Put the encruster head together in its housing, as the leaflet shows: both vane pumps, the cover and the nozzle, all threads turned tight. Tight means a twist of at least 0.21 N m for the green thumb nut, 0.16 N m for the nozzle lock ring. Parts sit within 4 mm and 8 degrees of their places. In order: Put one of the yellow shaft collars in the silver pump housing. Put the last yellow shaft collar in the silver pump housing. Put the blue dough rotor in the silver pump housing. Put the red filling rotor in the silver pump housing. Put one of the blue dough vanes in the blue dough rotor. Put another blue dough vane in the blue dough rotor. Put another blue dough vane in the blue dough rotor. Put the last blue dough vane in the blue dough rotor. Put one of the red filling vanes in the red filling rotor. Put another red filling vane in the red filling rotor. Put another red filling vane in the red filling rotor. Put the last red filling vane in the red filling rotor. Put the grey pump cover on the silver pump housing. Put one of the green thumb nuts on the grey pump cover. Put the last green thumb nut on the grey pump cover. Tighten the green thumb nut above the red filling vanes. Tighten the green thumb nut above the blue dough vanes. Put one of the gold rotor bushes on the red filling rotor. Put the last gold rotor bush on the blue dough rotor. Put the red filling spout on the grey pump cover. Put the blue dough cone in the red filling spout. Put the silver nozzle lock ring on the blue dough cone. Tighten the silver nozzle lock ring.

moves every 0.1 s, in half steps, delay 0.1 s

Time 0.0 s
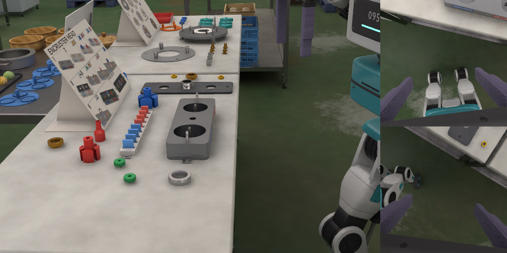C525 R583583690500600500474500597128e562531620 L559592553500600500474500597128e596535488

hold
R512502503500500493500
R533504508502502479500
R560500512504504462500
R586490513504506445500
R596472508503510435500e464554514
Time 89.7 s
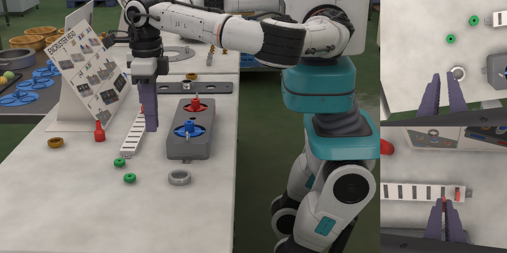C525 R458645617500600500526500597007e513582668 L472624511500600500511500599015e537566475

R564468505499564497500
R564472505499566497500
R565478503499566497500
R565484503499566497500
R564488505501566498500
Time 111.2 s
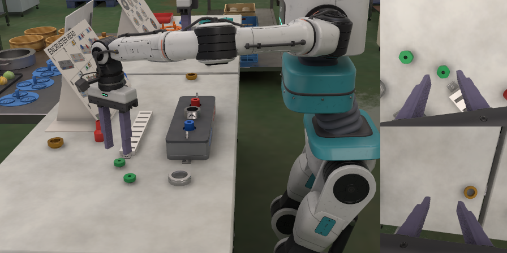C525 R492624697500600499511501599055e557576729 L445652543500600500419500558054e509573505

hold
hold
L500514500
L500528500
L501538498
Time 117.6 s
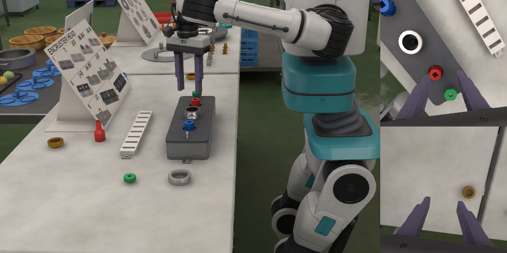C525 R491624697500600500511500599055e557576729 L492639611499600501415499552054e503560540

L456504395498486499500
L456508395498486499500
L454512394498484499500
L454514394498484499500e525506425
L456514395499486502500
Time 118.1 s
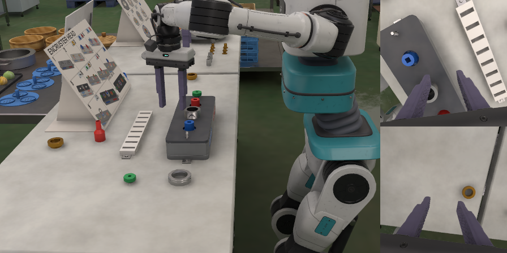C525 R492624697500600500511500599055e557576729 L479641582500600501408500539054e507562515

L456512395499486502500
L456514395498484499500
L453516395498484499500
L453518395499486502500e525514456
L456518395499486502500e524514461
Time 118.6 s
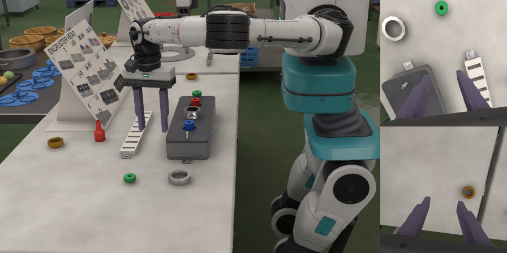C525 R491624697500600500511500599055e557576729 L468644556500600500404500527054e514566497

L457520396499486502500e523512467
L457522400500486500500
L458522409500486500500
L470520431497490501500
L480516455497494501500
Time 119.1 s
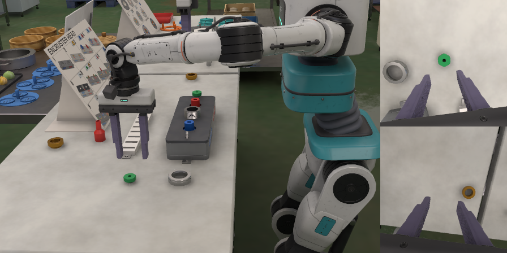C525 R491624697500600500511500599055e557576729 L456651526500600501401500513054e520570489

L489508478499496502500
L496504492
hold
hold
hold
L502512501
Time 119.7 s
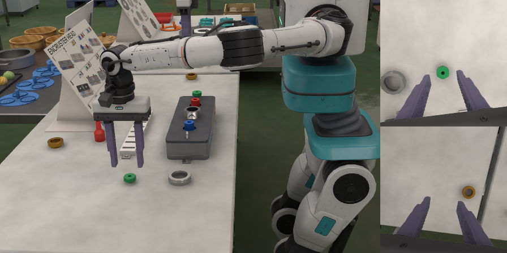C525 R492624697500600500511500599055e557576729 L454653521500600500401500511054e520572489

L502526501
L503538499
L502540501
L502534501
L500522500500500500469
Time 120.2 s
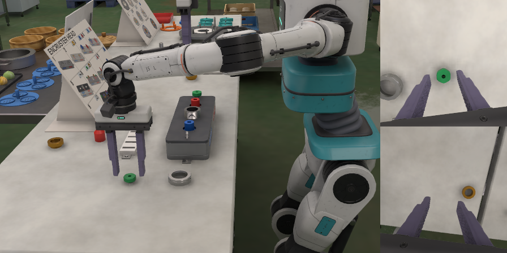C525 R491624697500600500511500599055e557576729 L454660522500600500401500511054e520575489

L500512500
hold
hold
hold
hold
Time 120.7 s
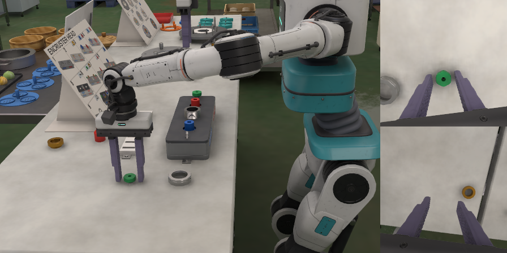C525 R492624697500600500511500599055e557576729 L454663522500600500401500511035e519576489

L500496500
L502480501e504486498
L507462505e505478496
L522446517500500500490e512474489
L541436533e518472484
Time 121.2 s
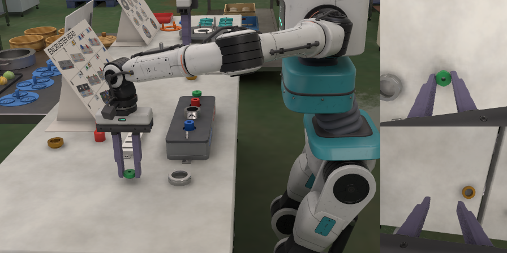C525 R492624697500600500511500599055e557576729 L455659522500600500401500511031e520573489

L561436546e522472481
L574442555e524470482
L580450560e518478488
L584458562e512484493
L583468564e511480495
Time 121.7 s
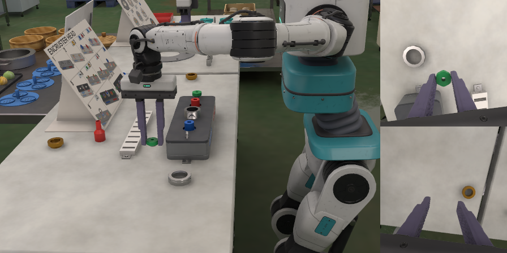C525 R492624697500600500511500599055e557576729 L471643535499600500401499511030e526566484

L578476560
L559486545
L537496528
L520500516
L509500508
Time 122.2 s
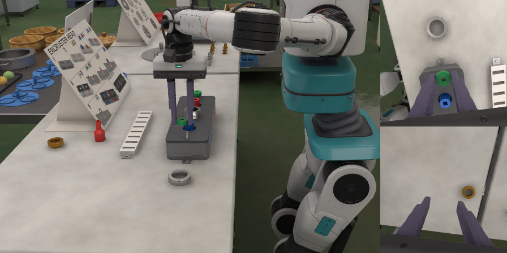C525 R492624697500600500511500599055e557576729 L489637548500600500401500511030e527562484

hold
hold
L500500500
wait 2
L502516508
L503530517
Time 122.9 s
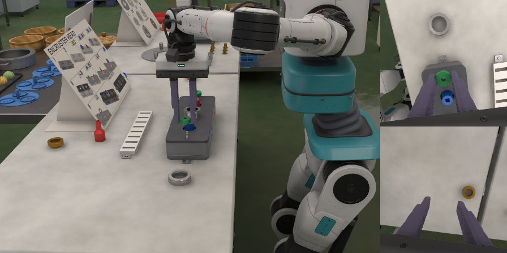C525 R492624697500600500511500599055e557576729 L490637549500600500401500511030e527562484

L505532518
L503528514
L500524507
L501520503
hold
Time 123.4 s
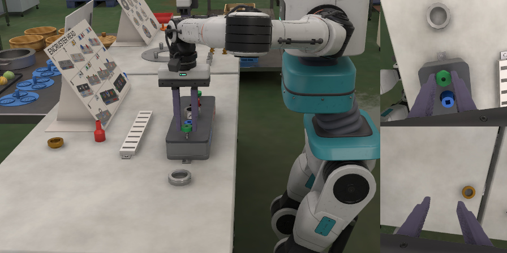C525 R492624697500600500511500599055e557576729 L491645553500600500401500511030e524565486

L500502500
hold
hold
R501502481500492500492
R505504457500482500500
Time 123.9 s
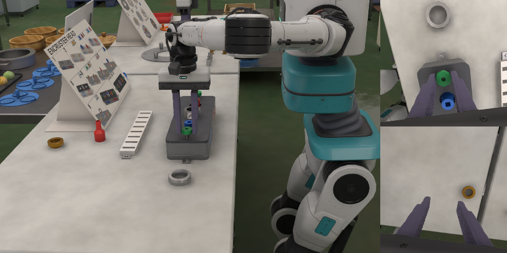C525 R492624697500600500510500599055e557576729 L491646553500600500401500511030e523565486

R508508428500472500500
R509512405500462500500e465496481
R511514391500456500500e453492470
R513514385498456499500 Le501500498
R511514384498454499500
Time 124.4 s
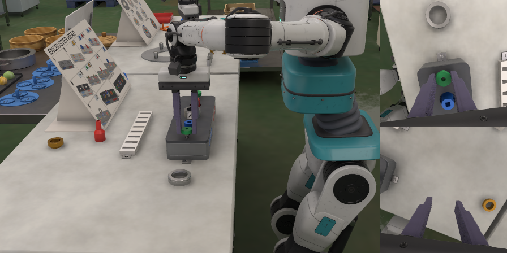C525 R494627673500600501477499597047e549575725 L491646553500600500401500511030e523565486

R511516384498454499500
R513520385500454500500
R513520385500454500500
R512522390498458499500
R511524399497462501500
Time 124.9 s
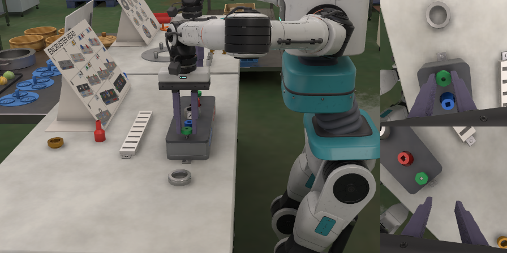C525 R498632642500600501438499578047e531575710 L491646553500600500401500511030e523565487

R507524425497470501500
R504520455498482499500
R502512479500492500500
R500506493499496502500
hold
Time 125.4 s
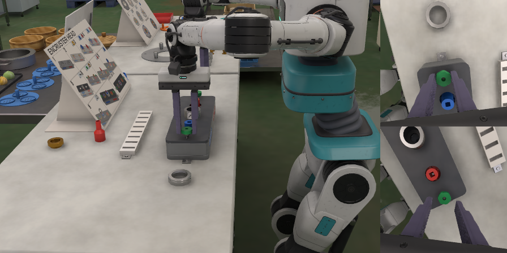C525 R499637627500600501424500565047e523578697 L491646553500600500401500511030e523565486

hold
hold
R499512502 L500506500
R497526501 L500510500
R497538501
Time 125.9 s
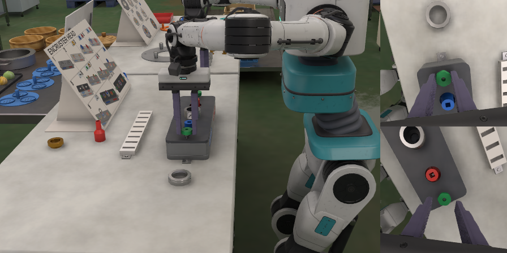C525 R499639627500600500423500564047e523579698 L491647553500600500401500511030e523565486

R497540501 L500502500
R499534502
R500524500500500500475
R500512500
hold
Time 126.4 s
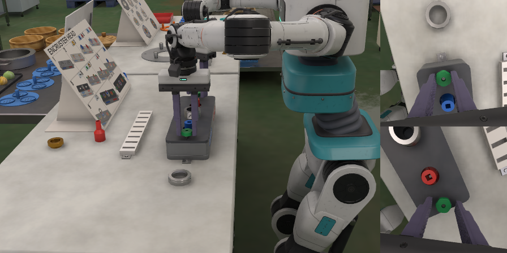C525 R498647627500600500423500564047e523583698 L491647553500600500401500511030e523566486

R500500500
hold
hold
R500500500500508500500 L500502500500508500500
R500502500500548500500 L500502500500546500500
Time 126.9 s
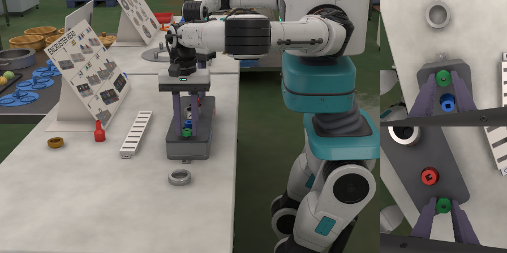C525 R499647627500600500424500565031e523584698 L491647553500600500401500512030e523566486

R500502500500590500500 L502504501500588500500e500502500
R500502500500608500500 L502504501500606500500
R500502500500610500500 L500504500500610500500
R500502500500610500500 L500504500500610500500e499502502
R500502500500612500500 L500504500500610500500
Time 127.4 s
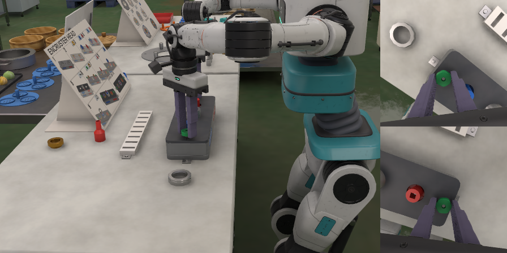C525 R499647627500600500501500600031e523584698 L491647552500600500443500582030e523567486

R499502502500612500500 L500504500500610500500
R499502502500610500500 L499504502500610500500
R499502502500610500500 L499504502500610500500e498500503
R499502502500612500500e500498500 L499504502500610500500
R499502502500612500500 L499504502499610502500
